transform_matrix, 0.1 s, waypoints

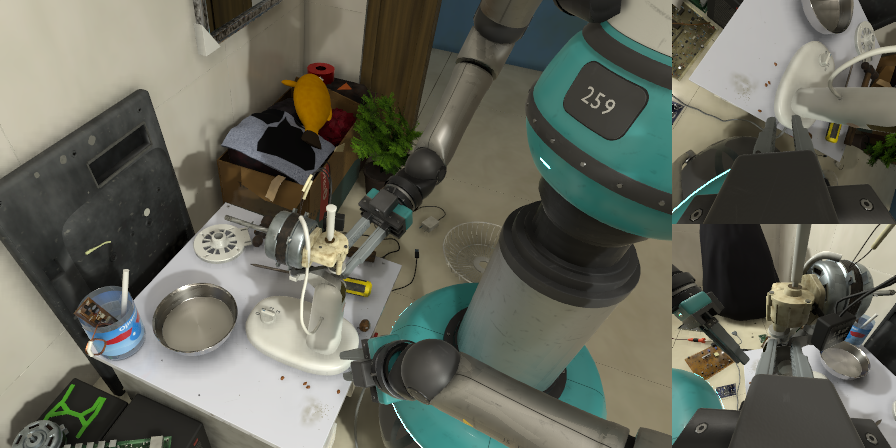R 214 -185 213, 86 40 -33, 42 -91 -1, 18. L 238 -75 106, 12 -56 -82, -13 -83 54, 20. Camera 431 223 752, -32 -64 -70, -92 40 6
right matrix: 0.300 0.417 0.858 0.214 0.129 -0.909 0.397 -0.185 0.945 -0.008 -0.326 0.213; gripper: 0.018
left matrix: 0.984 -0.131 0.119 0.238 -0.043 -0.830 -0.556 -0.075 0.172 0.542 -0.823 0.106; gripper: 0.020

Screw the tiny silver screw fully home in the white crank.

right matrix: 0.180 0.117 0.977 0.216 0.016 -0.993 0.116 -0.182 0.983 -0.005 -0.181 0.215
left matrix: 0.985 -0.130 0.116 0.238 -0.045 -0.834 -0.550 -0.075 0.168 0.536 -0.827 0.106
